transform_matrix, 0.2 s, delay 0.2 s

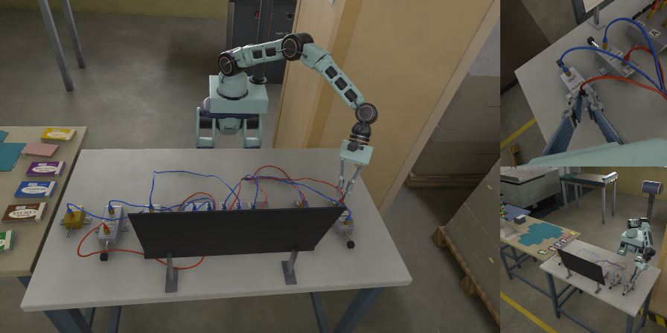R 701 324 1008, 54 -23 -81, -41 -91 -1, 11. Base. Camera 1406 -137 1809, -72 14 -68, 11 99 9
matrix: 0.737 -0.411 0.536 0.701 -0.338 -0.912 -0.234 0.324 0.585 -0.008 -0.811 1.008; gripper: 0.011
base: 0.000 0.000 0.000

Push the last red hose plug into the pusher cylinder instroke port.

gripper: 0.024
